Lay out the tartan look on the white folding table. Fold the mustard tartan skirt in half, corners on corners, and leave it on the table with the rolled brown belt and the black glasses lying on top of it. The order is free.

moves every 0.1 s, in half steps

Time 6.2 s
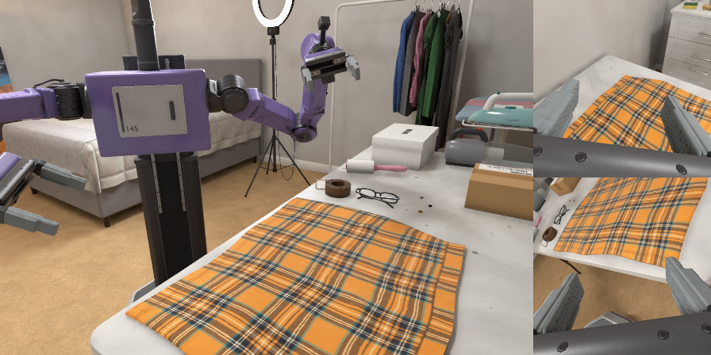C519 R414559385586548515495537407094e314526443 L538513445504531405403523503094e533560551

hold
R513498507499502501500 L506512489501496501500e501492507
R533494521497506506500 L515530469503488506500e504482513
R566492540494512511500 L528558440505476509500e511472509
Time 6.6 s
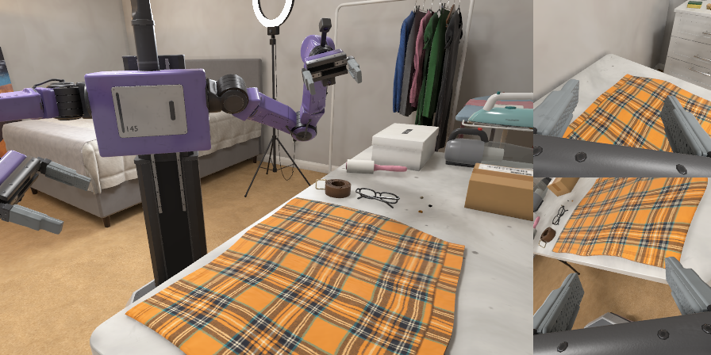C519 R416559387586550513493536407094e314525443 L539515442507532406402522500094e533559551

R596490560491518517500 L542586410508464514500
R621496575488522522500 L554608391511454517500
R631502582487524524500 L557620380511450517500
R637514585487526524500 L558626378511448517500
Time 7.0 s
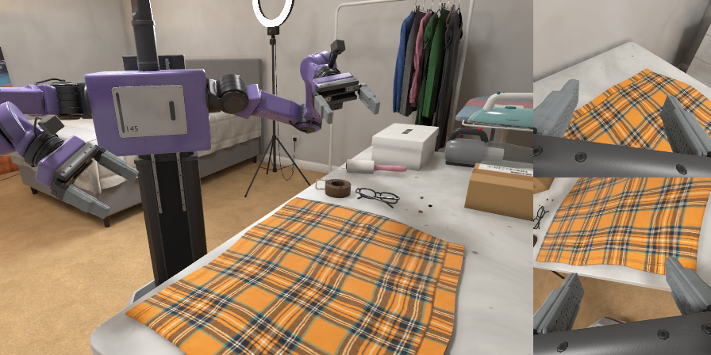C519 R434558398580560500479529407094e318518441 L547531426525539411403513479094e537552549

R635522587485526522500 L557628377512448519500
R634534588487526521500e642364498 L557628377512448519500
R631544585487524521500e679348520 L560626380511448517500
R627556584488524522500e717344553 L565624383511446517500
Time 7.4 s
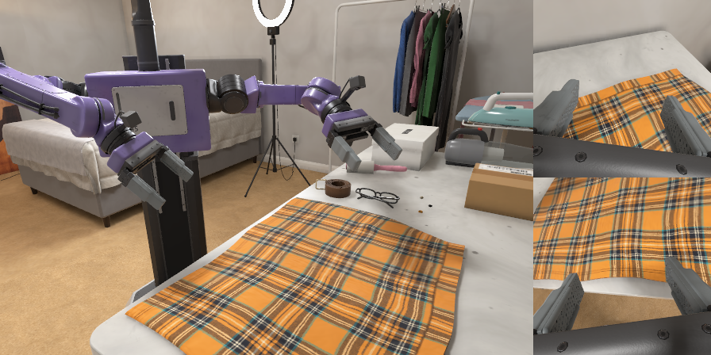C519 R456564411571568485464519409094e337499440 L556551406543549424412506454094e545530534

R621564578488524522500e750358594 L564622384511446517500
R616574575487524524500e748402612 L560622380511446517500
R613582572487524524500e713470590 L551624377511448517500
R606592565487522521500e663536547 L545624379509450519500
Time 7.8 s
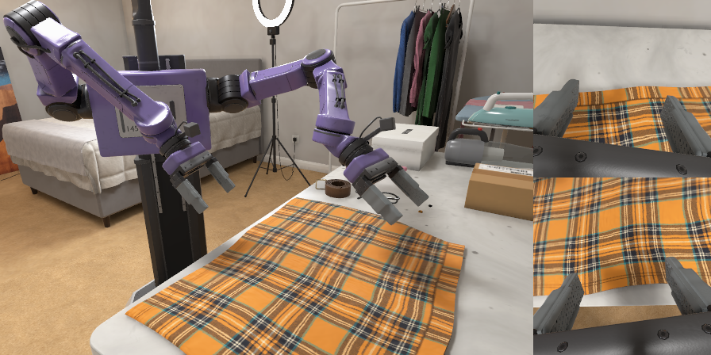C519 R472573422561575474453509412094e373482453 L566568391557557440426503433094e539508503

R598596553488520517500e623580507 L538626386508454517500
R580596537491516511500e587602481 L529622409505464514500
R560592520e555608467 L523614437
R539580507e528602462 L518596464
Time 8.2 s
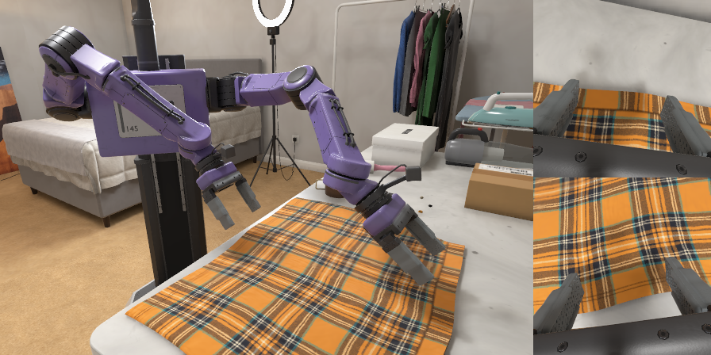C519 R486590429552578466445500417094e390495453 L572589375563564456442500418094e525519477

R526566498e511588465 L515576481500496503500
R514546495e503564475 L512552489
hold
hold
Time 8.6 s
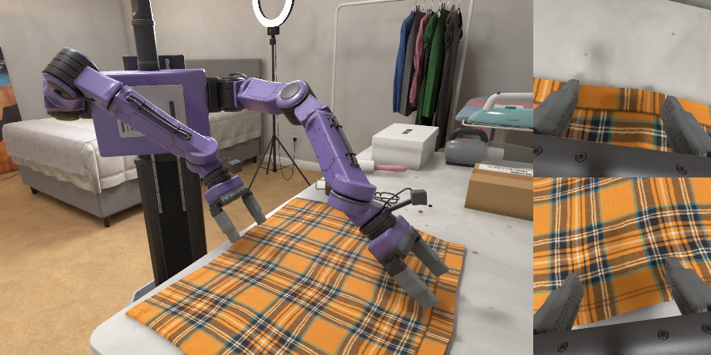C519 R489598428552578465444500417094e391506448 L574597373563564456443500418094e520528472

hold
hold
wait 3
L499500501
R497504497 L496502501
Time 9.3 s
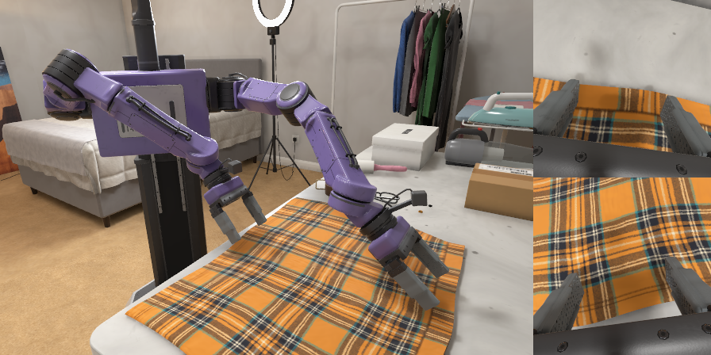C519 R489598428552578465444500417094e391507448 L574597373563564456443500418094e520529471

R494508497e490512490 L491506503
R493512496e490518487 L489508503
R493512496e488518487 L489510503
R493512496e489516488 L489510503
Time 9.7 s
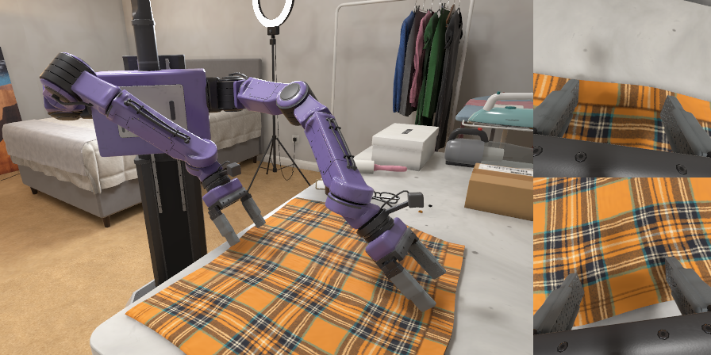C519 R488599428552578465444500417094e390509446 L573598373563564456443500418094e520528472

R493512496501500499500e489516488 L490510504
R494512497e492520488 L493512504
R496514498e495518491 L494514503
R500514500e496520493 L499516501
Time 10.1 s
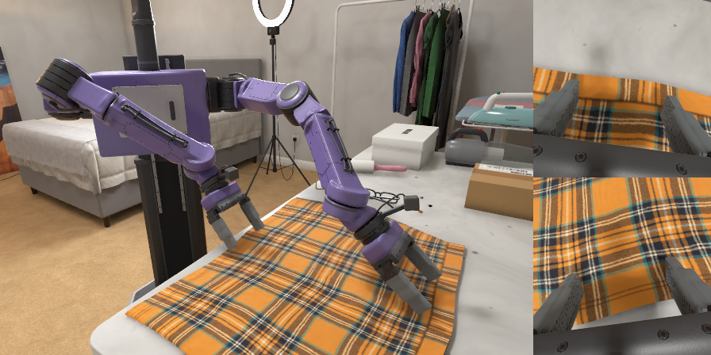C519 R487601427552578465444500417094e388512445 L571600373563564456443500418094e520529472

R500514500e496520493 L500516500
R500516500e499524493 L500516500
R500516500e497520494 L500514500
R500516500e497522494 L499514499
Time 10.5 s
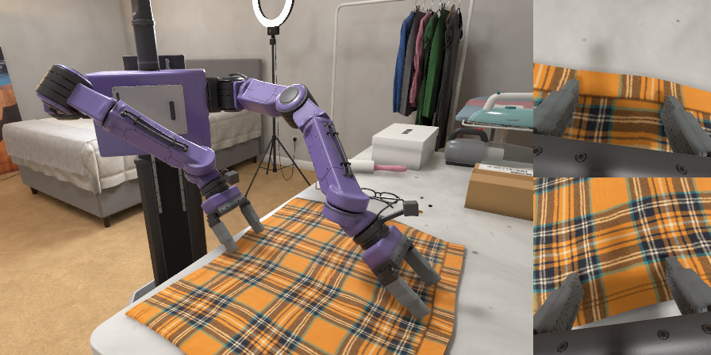C519 R487604427552578465444501417094e388515444 L571603374563564456443500418094e520530471

R499514501e497520494 L500516500
R500514500e497522494 L499516499
R499516501e497522494 L499516501
R500518500e494524494 L499516501
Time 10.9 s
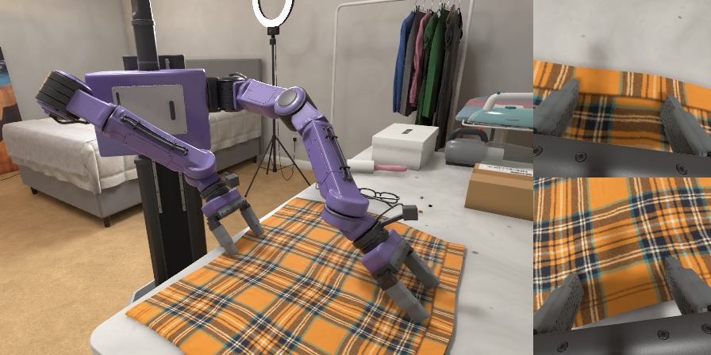C519 R487605427552578465444500417094e387518443 L571605373563564456443500418094e519532470

R500500500e500500500 L500500500
Re503492503
hold
hold
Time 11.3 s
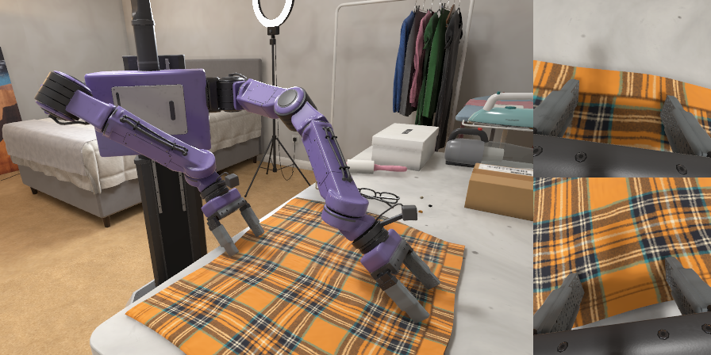C519 R487605427552578465444500417094e387518443 L571605373563564456443500418094e519532471

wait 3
L500502500
R500506500 L500506500
R500508500 L500510500
R500510500 L500514500
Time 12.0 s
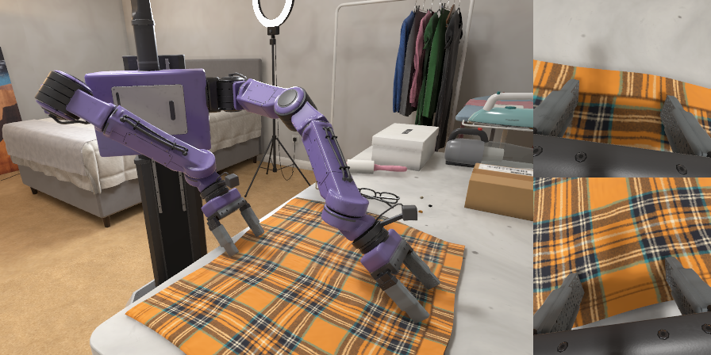C519 R487605427552578465444500417094e388517443 L571605374563564456443500418094e519532471

hold
hold
R500510500500500500490 L501512499500500500490
R500510500501500501490 L501514499501500501490
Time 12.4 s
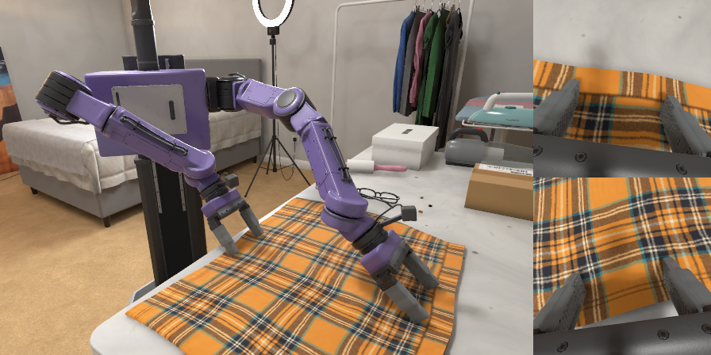C519 R487605427553577465444500417084e388518443 L571605374563564456443500418084e518533470

R500510500503500503490 L501514499503500503490
R500512500504500504490 L501514499504500504490
R500512500503500506490 L501514499504502504490
R500512500503500506490 L501516499504500504490
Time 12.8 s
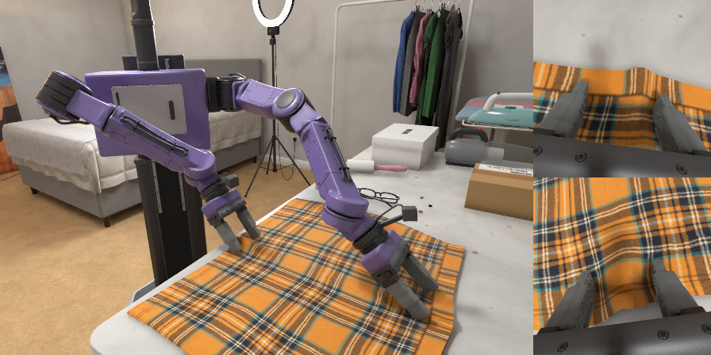C519 R487605427552578465444500417065e388518443 L571605373563564456443500418070e518533470

R501512499503500506490 L501516499504500504490
R501512499504500504490 L503516500504500504490
R500512497504500504490 L501516499503500506490
R500512497504500504490 L501516499503500506490
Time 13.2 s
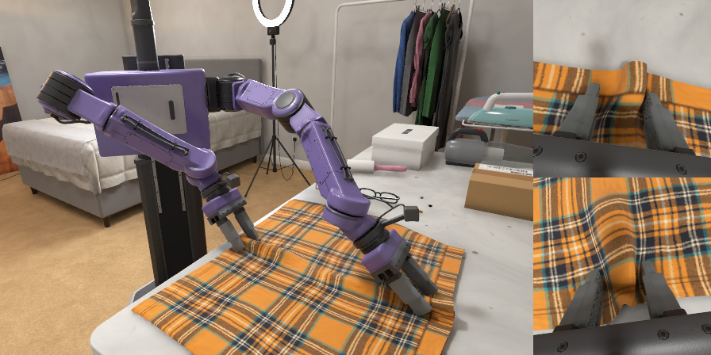C519 R487605427551579466444500417045e388518443 L571605373562566457443500418051e518534470

R501512499504500507490 L501518499504500507490
R501512499504500507490 L503518500506500506490
R501512499504500507490 L503518500506500506490
R501512499504500504490 L501518499504500504490
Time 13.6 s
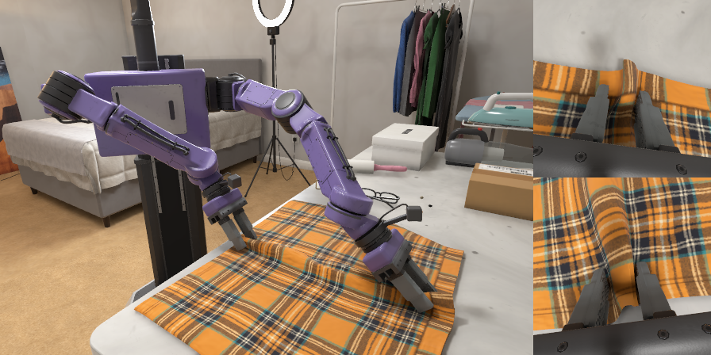C519 R487605427549581467444500417034e389518444 L571605373560568458443500418032e518534470

R501512499504500504490 L501518499504500504490
R501512499503500503490 L501518499504500504490
R501512499503500503490 L501518499503500503490
R501512499503500503491 L501518499503502503491
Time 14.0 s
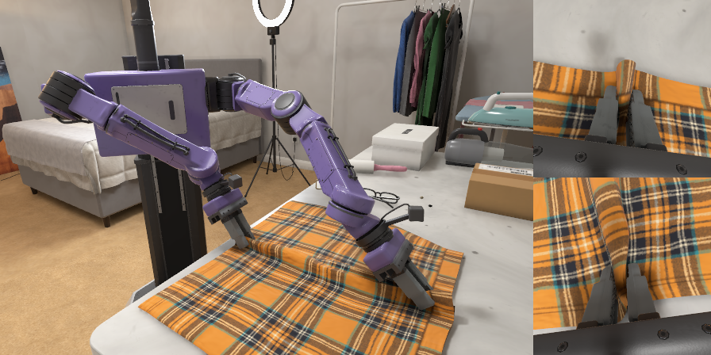C519 R487606427548581468444501417016e389518444 L571605373560569459443500418016e517534470

R501512499501500504492 L501518499503502503492
R500512497500500503495 L501518499503500503493
R500512497501500501495 L501518499501500501493
L501518499501500501494
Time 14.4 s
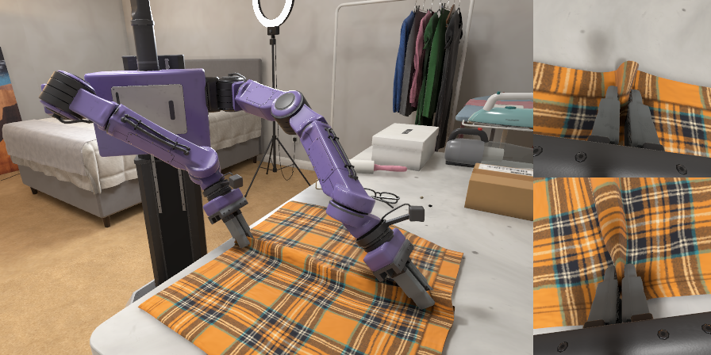C519 R487606428548582468444500417008e389518444 L571605373559569459443500418013e517534470

L501518499501500501494
hold
hold
R499486493500500503500 L500494494497500503500
R493458487497500503500 L499466490491500505500
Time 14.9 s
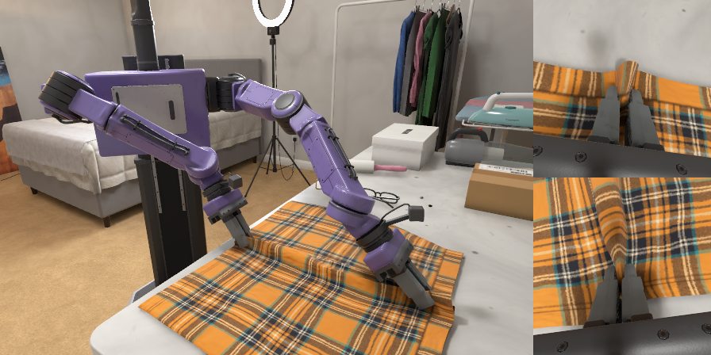C519 R487605427548582468444501417008e389518444 L571605373559569458443499418013e517534470

R488420478494498503500 L498430480484500510500
R482390476 L495394474477500511500
R475370471493496501500 L488372470471500511500
R473366465493496501500 L485366467470500512500
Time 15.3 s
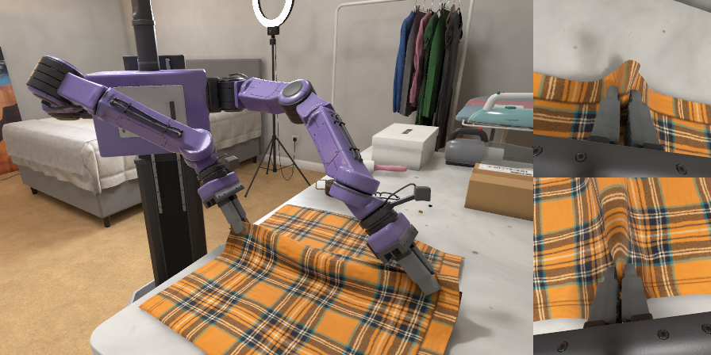C519 R485594424547582467445498417008e384508443 L571595370557568453443491418013e522526473

R473368460493496501500 L484368460470500512500
R473370454493496501500 L483368456471500511500
R469372450493496501500 L480368453471500511500
R466372447493496501500 L476368451471500511500
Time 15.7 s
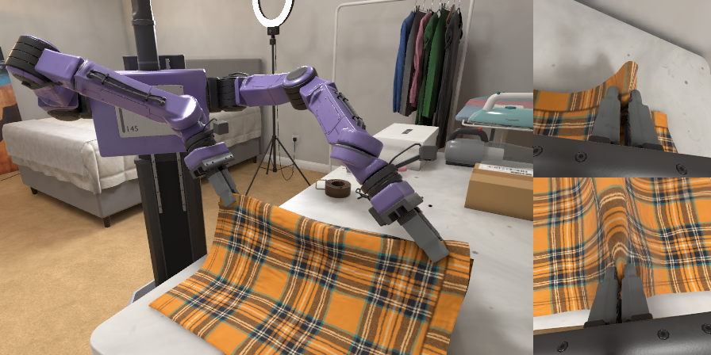C519 R480571417548580464446494416008e375498443 L568572364552563442445474421012e524518476

R465372445493496501500 L473370448471500511500
R465374443493496501500 L474372447471500511500
R466374441493496501500 L474372447470500509500
R466374441493496501500e464464512 L474372447469500511500
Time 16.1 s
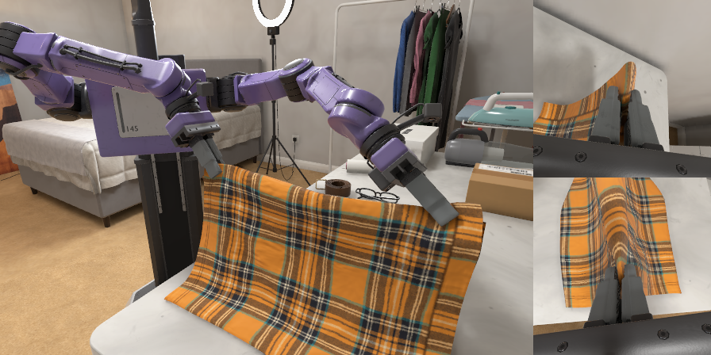C519 R475551408548579462448491415008e367492443 L564553356549557434447459426012e521514474

R463374441493496501500e471466513 L473372448469498511500
R465376443493496501500 L474376450471498511500
R469392450494496503500 L477390456476500509500
R475414463 L480412464480500508500
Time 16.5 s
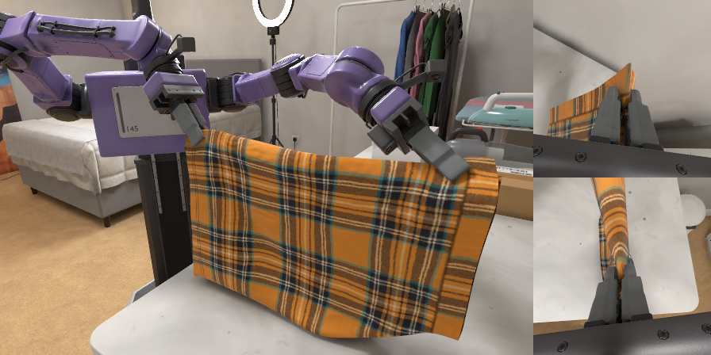C519 R470533398548578461450488414008e363488445 L560533348546550426450446432012e515511470

R484446477496498501500 L489444477
R492470488
L499488496494500500500
L501496499
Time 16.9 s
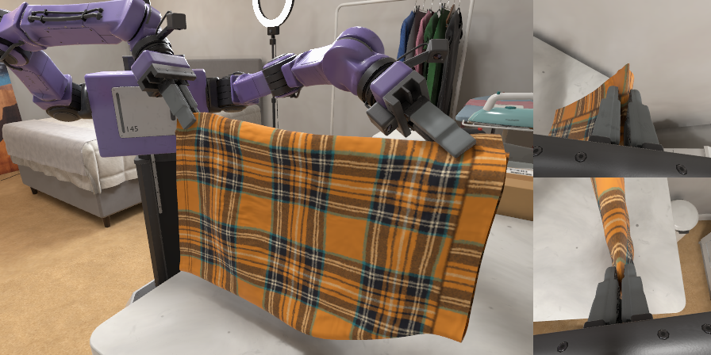C519 R468526395548578460451486414008e363487446 L558527345545547424451442435012e511511467

hold
hold
hold
hold
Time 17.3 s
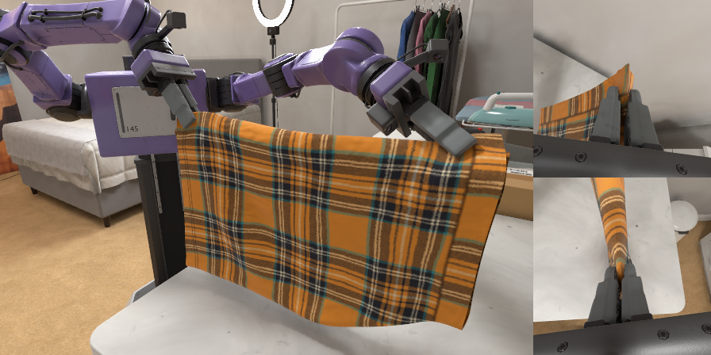C519 R468526395548578460451486414008e363486446 L558527345545546424451441436012e512510467

hold
hold
hold
hold
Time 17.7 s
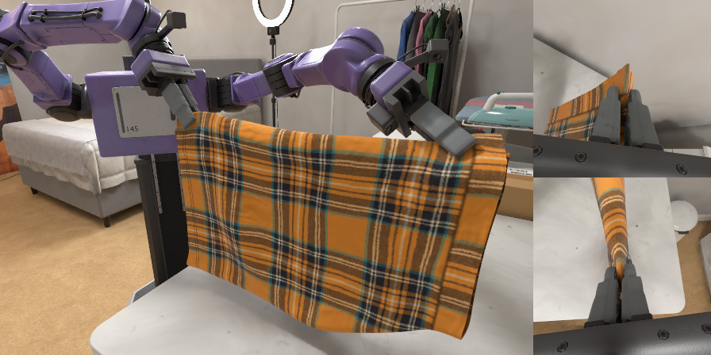C519 R468526395548578460451486414008e363486446 L558527345545546424451441436012e512511467

hold
hold
hold
R503508511501498499500 L505506509
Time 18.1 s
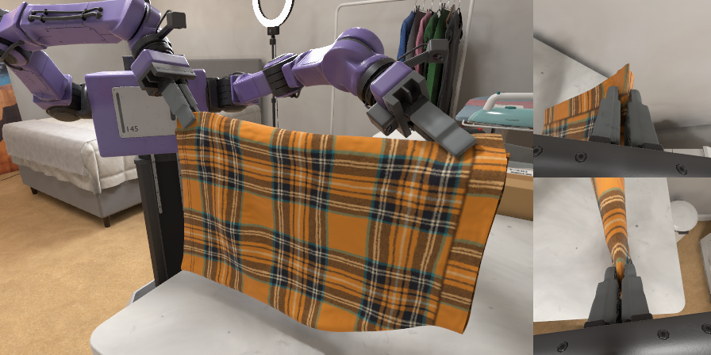C519 R468526395548578460451486414008e363486446 L558527345545546424451441436012e512511467

R507518521503498497500 L509514519
R511526531504498496500 L516522529499498499500
R513532537503498494500 L519526534
R516534540503498494500 L520530536
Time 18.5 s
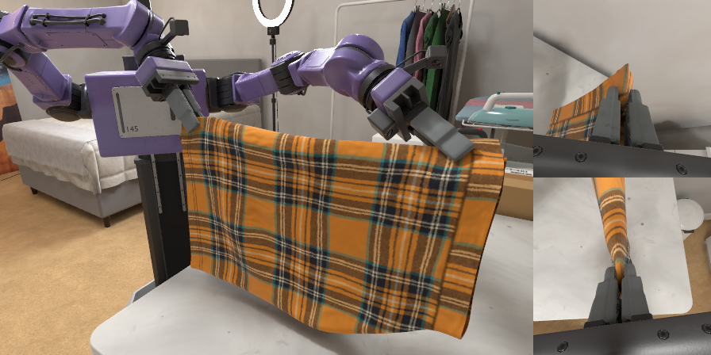C519 R469528398550578461451488414008e362487445 L559529347546546424451442435012e517509472

R516534540506498494500 L519530537
R517534541506498494500 L522532537499500499500
R520534542509498495500 L522532537
R522534543509498495500 L523532536500500500500
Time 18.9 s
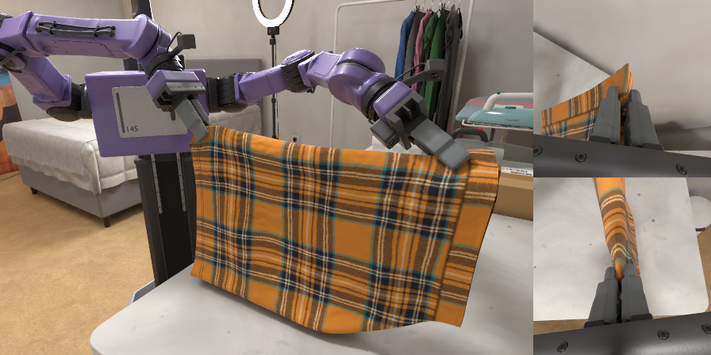C519 R472533403552577464451492413008e362488445 L562533353546546424451442435012e524509478

R523534542509498495500 L523532536
R523532542507498493500 L523532536
R523534542507498493500 L525534537501500499500
R523534542510498493500 L525534537501500499500
